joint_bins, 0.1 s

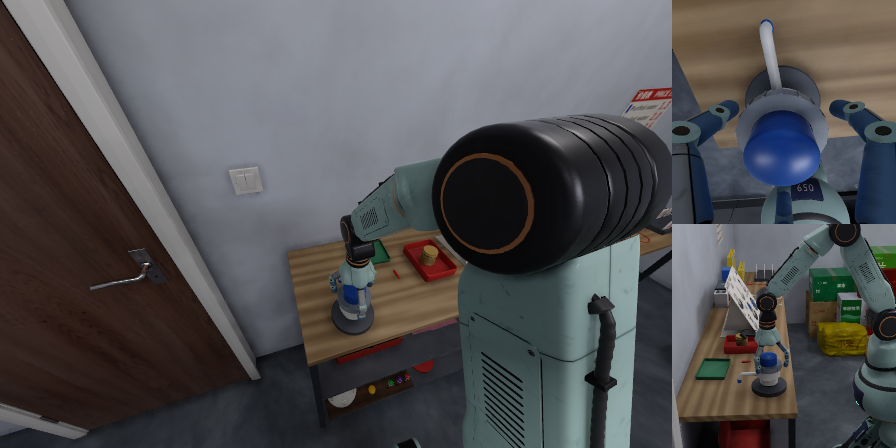R joints -1 14 116 0 42 130, 404 10 107, -1 0 -100, -61 -79 0, 110, tips 0 -63 146, 55 31 146, -55 31 146. Torso joints 265. Base. Camera 55 183 677, 75 -25 -62, -31 -95 0

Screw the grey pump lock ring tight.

128 128 128 128 128 93 196 128 128 128 128 128 128 128 128 128 128 128 128 128
